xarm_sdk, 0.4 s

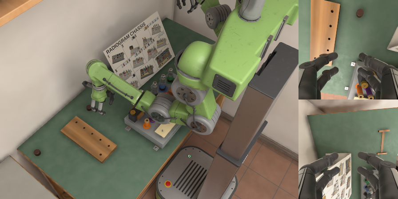R 492 -441 302, 0 1 -100, -100 4 0, 40, tips 18 -28 146, 18 28 147, -18 28 147, -18 -28 147. L 469 265 175, 0 0 -100, 19 -98 0, 44, tips 18 30 147, 18 -30 146, -18 -30 147, -18 30 146. Base. Camera -189 776 1341, 36 -47 -81, -79 -62 1
right.set_servo_cartesian([491.9, -441.3, 301.6, 180.0, 0.3, -92.4])
right.set_gripper_position(271)
right.move_thumb(18.2, -28.1, 146.4)
right.move_index(18.4, 28.2, 146.8)
right.move_middle(-18.4, 27.7, 146.6)
right.move_ring(-18.4, -27.7, 146.8)
left.set_servo_cartesian([468.8, 264.7, 175.3, -179.9, 0.1, 11.0])
left.set_gripper_position(297)
left.move_thumb(18.4, 29.8, 146.5)
left.move_index(18.4, -30.3, 146.3)
left.move_middle(-18.4, -29.6, 146.6)
left.move_ring(-18.4, 29.9, 146.4)
base.move(0.0, 0.0, 0.0)

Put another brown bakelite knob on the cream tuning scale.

right.set_servo_cartesian([496.9, -437.2, 301.1, 179.8, 0.1, -92.4])
right.set_gripper_position(275)
right.move_thumb(18.3, -28.0, 146.3)
right.move_index(18.4, 27.7, 146.7)
right.move_middle(-18.4, 28.5, 146.4)
right.move_ring(-18.4, -28.4, 146.7)
left.set_servo_cartesian([473.2, 268.3, 172.6, -180.0, 0.3, 11.0])
left.move_thumb(18.4, 29.5, 146.5)
left.move_index(18.4, -29.6, 146.3)
left.move_middle(-18.4, -29.3, 146.5)
left.move_ring(-18.4, 29.7, 146.4)
base.move(0.3, 0.3, 0.0)
